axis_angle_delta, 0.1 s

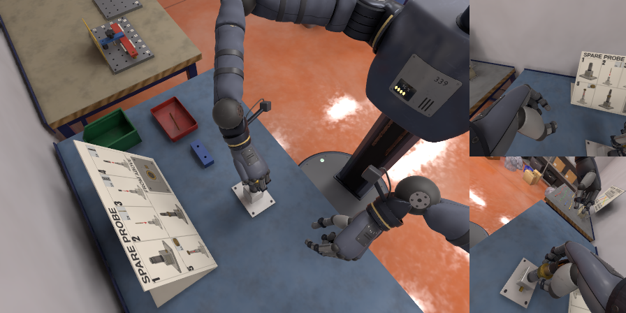R 509 -149 962, 0 -1 -100, 10 100 -1, 25, tips 15 27 124, 23 67 125, 6 67 125, -10 42 57, -22 41 51. L 534 67 1054, 24 -56 -79, -92 -40 0, 13, tips 15 -27 124, 15 -67 126, 7 -43 74, -10 -40 66, -21 -39 60. Base. Camera 768 80 1723, -30 -37 -88, -76 65 -1

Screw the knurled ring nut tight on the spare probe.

right position: 0.1 0.1 0.0; rotation: 0.00 0.00 -1.00 18.0; gripper: 0.9; thumb: 0.2 1.8 -0.6; index: -0.1 -0.9 -0.2; middle: 0.0 -0.8 -0.3; ring: 0.0 0.1 -0.1; little: 0.1 -0.1 0.1
left position: 0.1 0.1 0.0; gripper: 1.3; thumb: -0.1 -0.1 0.0; index: 0.0 0.0 0.0; middle: 0.0 0.0 0.0; ring: 0.0 0.0 -0.1; little: 0.0 0.0 0.0
base: 0.0 0.0 0.0
